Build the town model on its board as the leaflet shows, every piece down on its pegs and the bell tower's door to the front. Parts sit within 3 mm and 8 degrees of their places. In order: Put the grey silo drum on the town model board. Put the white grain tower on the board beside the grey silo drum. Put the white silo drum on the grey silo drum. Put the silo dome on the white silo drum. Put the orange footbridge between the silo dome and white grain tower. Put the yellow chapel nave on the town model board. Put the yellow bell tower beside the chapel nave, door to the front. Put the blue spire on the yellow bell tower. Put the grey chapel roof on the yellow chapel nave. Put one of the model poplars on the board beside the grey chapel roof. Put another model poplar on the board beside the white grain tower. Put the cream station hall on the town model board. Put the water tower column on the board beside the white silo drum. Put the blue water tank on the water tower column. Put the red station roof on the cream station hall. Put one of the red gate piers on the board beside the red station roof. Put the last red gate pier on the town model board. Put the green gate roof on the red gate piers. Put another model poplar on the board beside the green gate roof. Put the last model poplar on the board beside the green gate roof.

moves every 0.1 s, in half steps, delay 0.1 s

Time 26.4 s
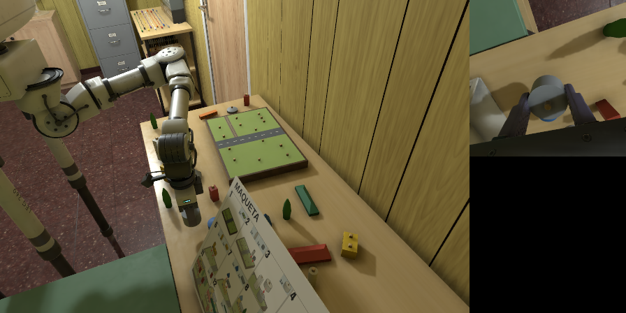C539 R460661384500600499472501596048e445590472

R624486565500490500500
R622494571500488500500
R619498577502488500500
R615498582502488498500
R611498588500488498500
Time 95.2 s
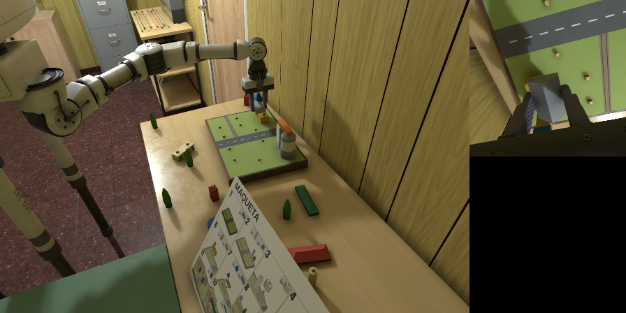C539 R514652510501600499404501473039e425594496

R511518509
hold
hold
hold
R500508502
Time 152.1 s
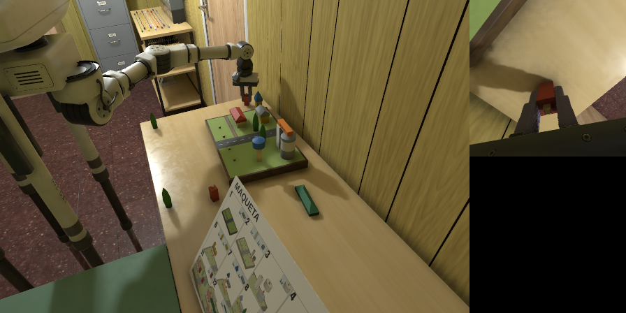C539 R500670561501600500403501524021e421601519

R484422454500490500500
R473428422500484500500
R464440397500480502500
R460452380498478502500
R459460376498476500500
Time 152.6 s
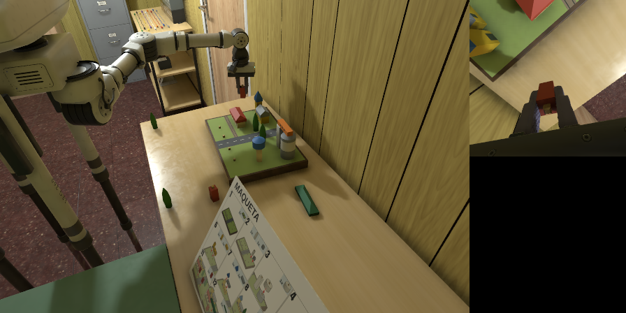C539 R496654547501600501401501515021e408589522

R459466374496474500500
R459468374498472502500
R459474374498472502500
R459480374498474500500
R459496374496476500500
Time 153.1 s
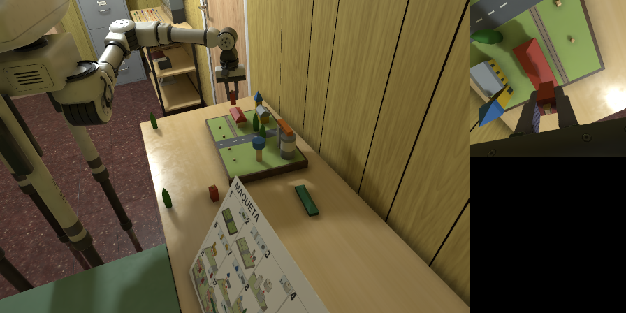C539 R485645515501600501400501492021e396578522

R460514380498478500500
R468544401498482500500
R479566429498486500500
R489568460498490502500
R496556483
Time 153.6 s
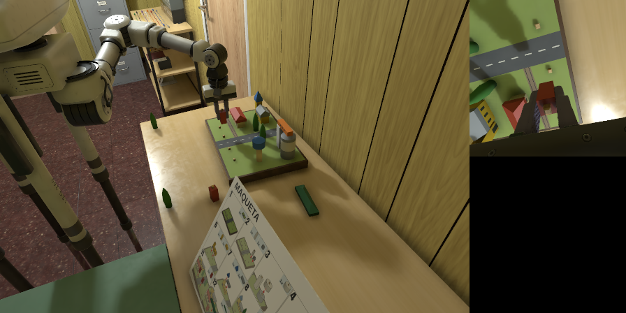C539 R477651488502600500403502475021e394576521

R499532496
hold
hold
hold
R500506502
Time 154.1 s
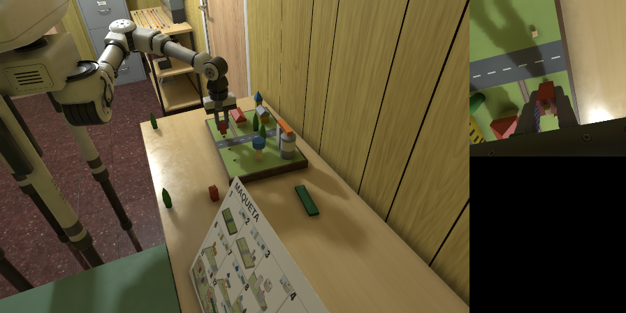C539 R476659486501600500404501473021e396579522

R500512502498500500500
R500516500
R500514500
R500512500
R500512500
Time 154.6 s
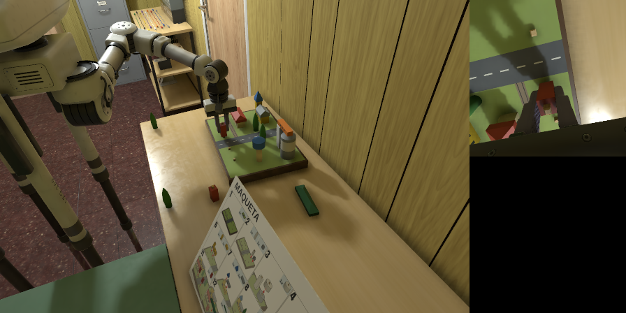C539 R476662487501600499404501473021e396581523

R500512500
R500512500
hold
hold
R500502500500500500515
hold
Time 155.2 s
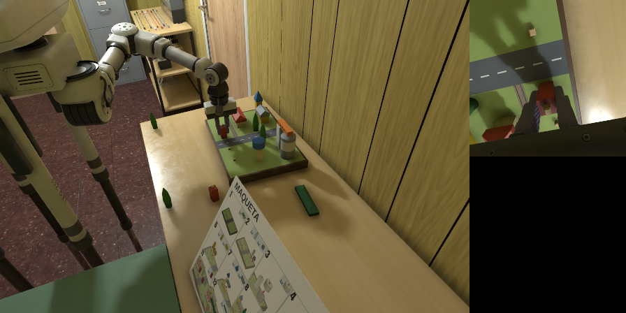C539 R476664487501600499404501473021e396582523

hold
hold
R500498500
R500478500
R500454500
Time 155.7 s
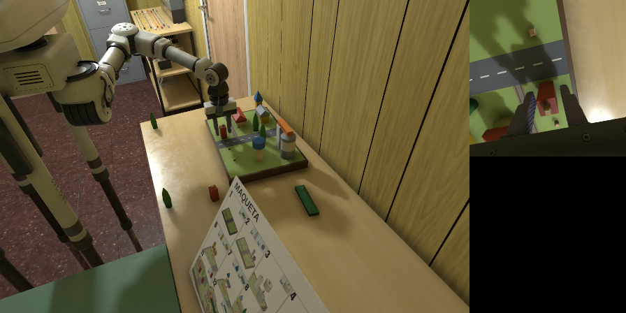C539 R476664486501600499404501473036e397582523

R499436494
R498434482500500500506
R494456447500496500500
R493482410500492500500
R491502380500490500500
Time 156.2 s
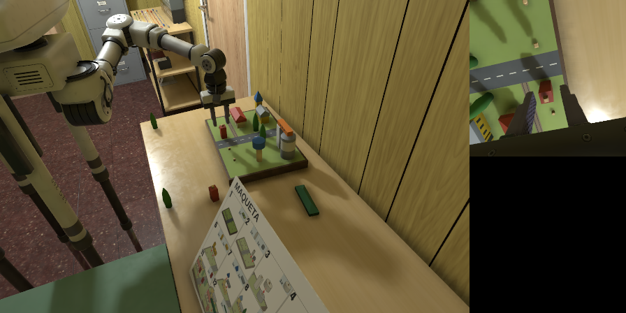C539 R475651479501600499404501471036e396575521

R490508366500488500500
R489510360500486500500e598498476
R489512358500484500500e610524475
R489512358500484500500e622524461
R489512360500486500500
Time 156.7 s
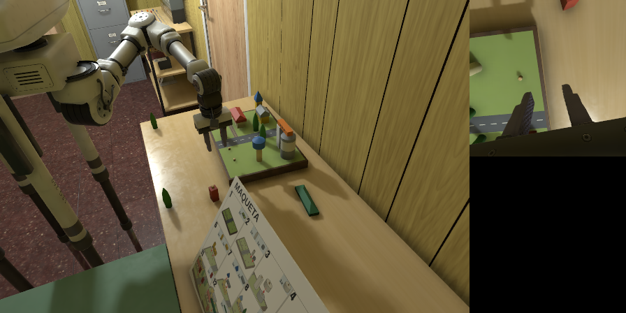C539 R473653440501600500409501458042e424575514

R491512364500488500500
R491516376498488500500
R493522408498492500500
R495526445498496500500
R499518476
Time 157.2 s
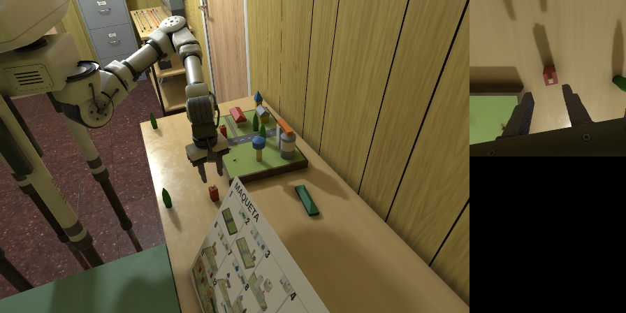C539 R471657414501600500413501451042e446575499

hold
R500500500
R500498500500500500500
R500502500
R500512500
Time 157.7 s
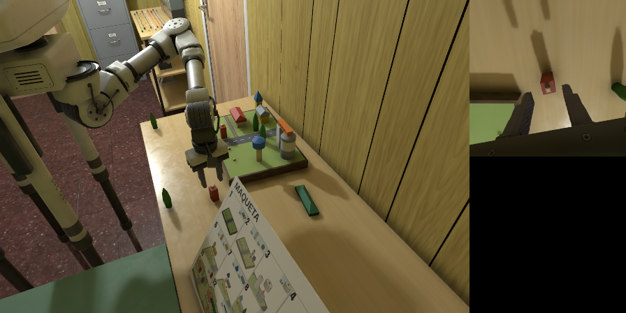C539 R471659412501600500413501451042e449576497

R498526500
R498544500
R498554500500502502500
R500548500
R500536500500500500460
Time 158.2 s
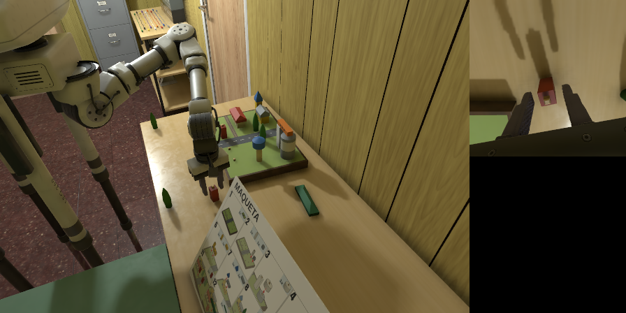C539 R470669412500600500412500452042e452582496

R500518500500500498460
R500506500500500500460
hold
R500500500500500500469
hold
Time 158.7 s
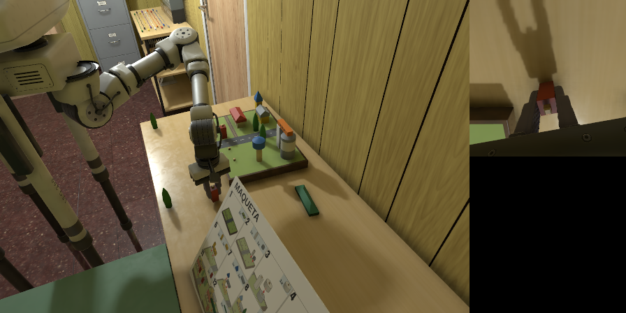C539 R470672413500600500412500452021e453583496

R500496502
R501478504
R503458512500502500500
R509448543500506500500
R516450581500510500500
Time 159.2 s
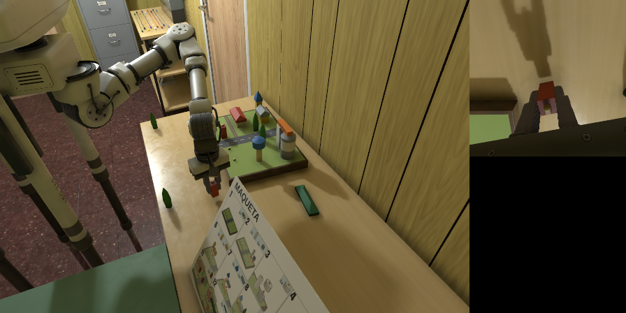C539 R471665416501600500412501453021e448578499

R525462612500512500500
R528474628500516500500
R531482637500518500500
R531484637500518500500
R528486628502516500500e417508536
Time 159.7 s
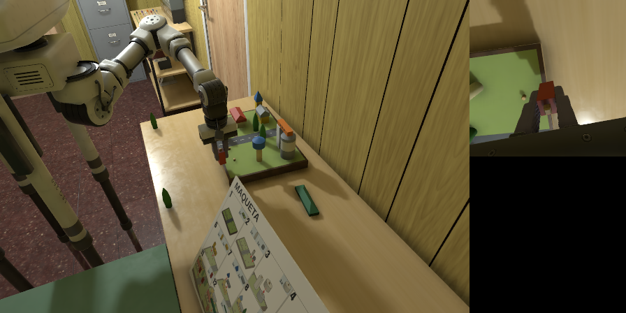C539 R478658448501600499406501466021e421575515

R524490612502514500500
R517506577
R509518541
R504516517
hold
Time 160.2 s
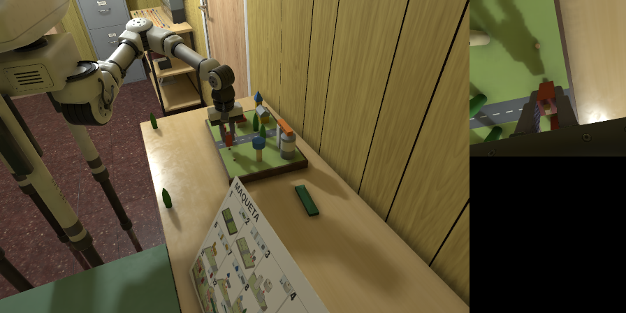C539 R482659466501600500404501472021e412578519

hold
hold
R500508498500502500500
R500514498
R500516498
R500512500
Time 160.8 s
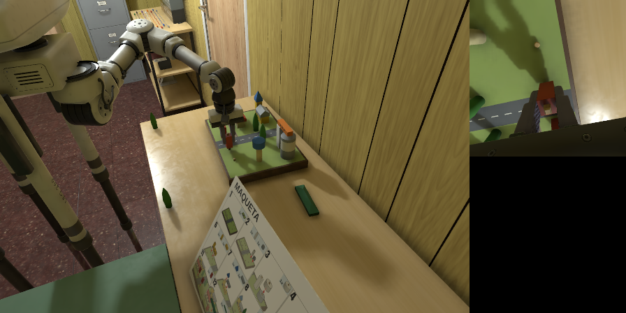C539 R482661466501600500404501473021e412579519

R500512500
R500512500
R500512500
R500512500
hold
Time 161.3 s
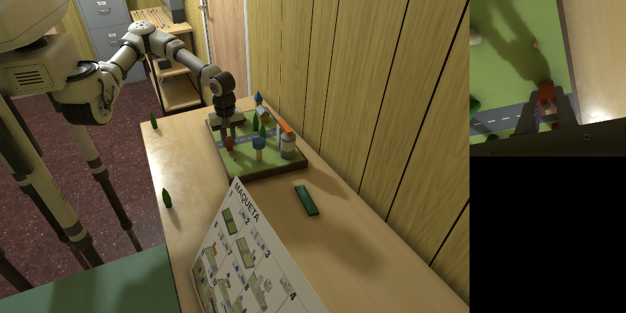C539 R482664466501600500404501473021e413581519

hold
R500506500498500500515
hold
hold
hold
hold
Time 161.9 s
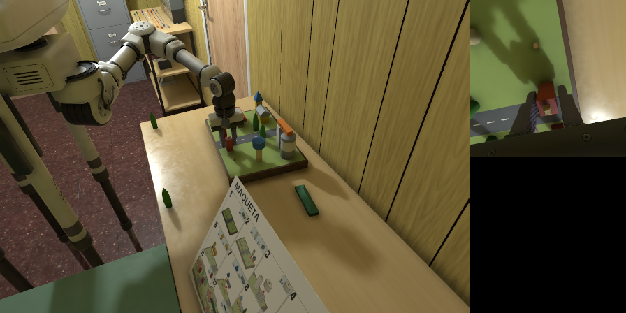C539 R482665466501600499404501473036e413581520

hold
R500496500
R500478500
R500456500
R499438496
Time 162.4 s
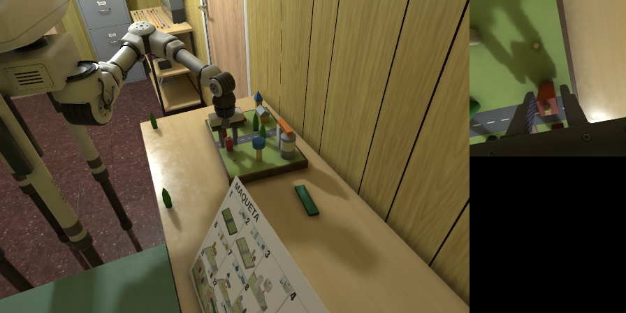C539 R482663466501600499404501473036e413581519

R498436484500502500514
R500456454
R502484420
R510504388
R520514371500502500500
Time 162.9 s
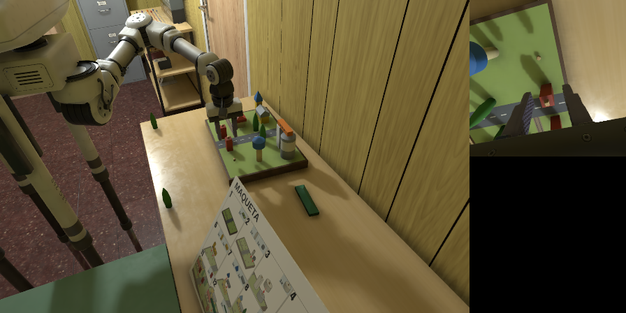C539 R482651454501600499404501473050e421574515

R533518367500504500500
R548520373500504500500
R567520383
R581522395500504500500
R600522412
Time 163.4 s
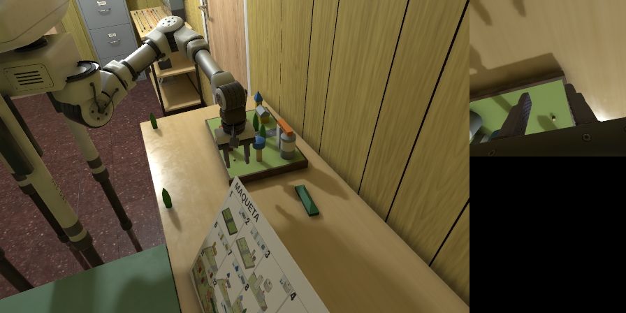C539 R494656422501600500403501476050e452577495

R614522427500504500500
R626520445
R632520460498504498500
R630522478
R622524489500502498500
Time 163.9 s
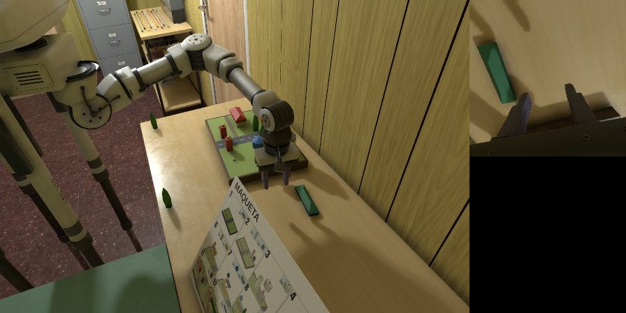C539 R521661407500600500402500479050e467585477

R591526497
R556526503
R526518505
R509506505
hold
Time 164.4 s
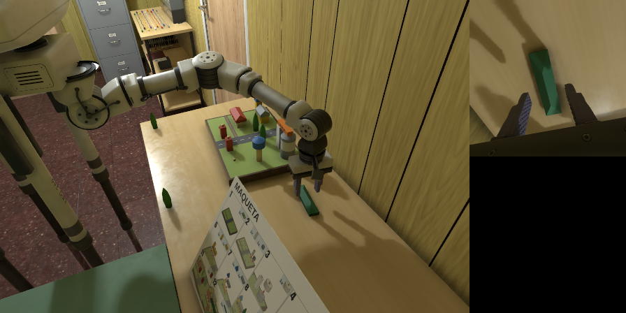C539 R541667405500600500402500479050e474593463

hold
hold
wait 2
R502500502
hold
hold
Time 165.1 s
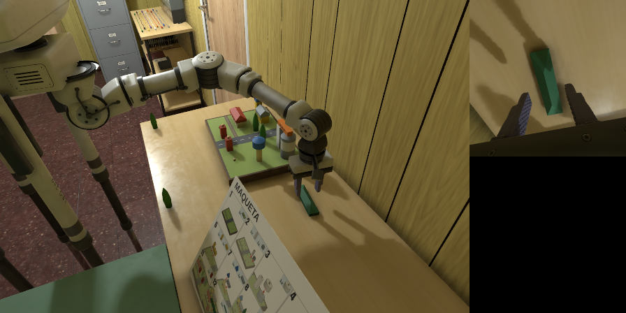C539 R541667406501600500402501479050e474593464

hold
R498518500
R498536498500502500500
R498548498
R500544500500500500460
R500528500500500500460
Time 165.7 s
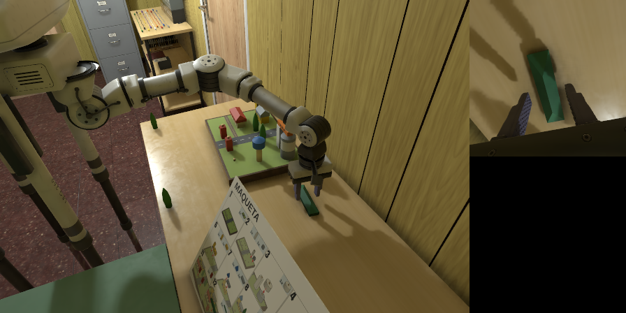C539 R541674406501600500402501480050e474597463

R500510500500500500460
hold
R500500500500500500460
R500500500500500500467
hold
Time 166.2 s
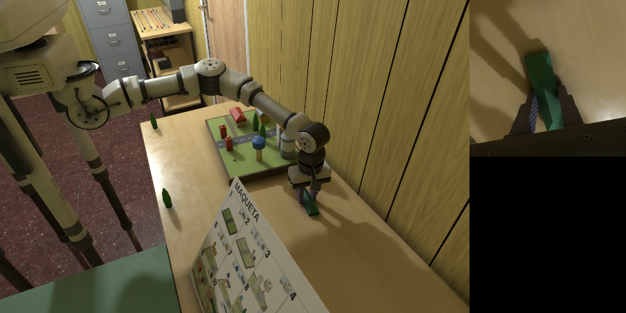C539 R541676406501600500402501480029e474598463

hold
R498498500
R492484501
R477468503
R444458509
R409458517500498500500
R386460526
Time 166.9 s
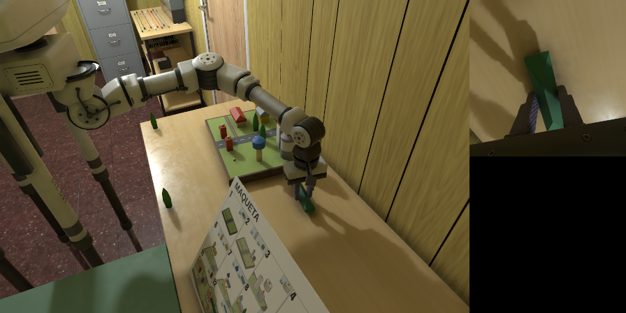C539 R536671406501600500402501480029e472593468

R377462535500496502500
R375464547
R380464560500496502500
R390462573
R399460586500496502500
